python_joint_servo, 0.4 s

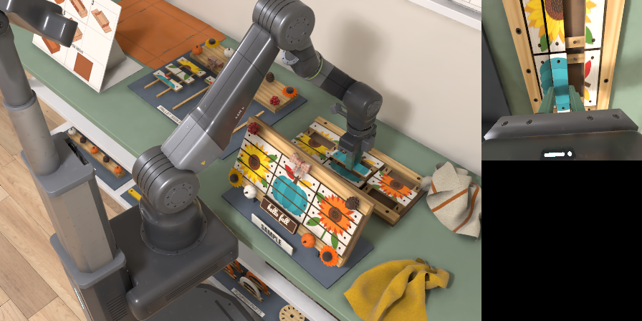R joints 3 54 81 -1 45 80, 595 -98 54, 0 -2 -100, 99 14 0, 27. Torso joints 494. Base. Camera -300 -776 1229, 40 55 -73, 79 -61 -2
arm.servo_j([0.054, 0.943, 1.416, -0.022, 0.780, 1.391])
arm.gripper.move(0.027)
torso.move(0.494)
base.move(0.000, 0.000, 0.000)

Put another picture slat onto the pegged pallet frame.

arm.servo_j([0.056, 0.967, 1.416, -0.022, 0.756, 1.390])
arm.gripper.move(0.000)
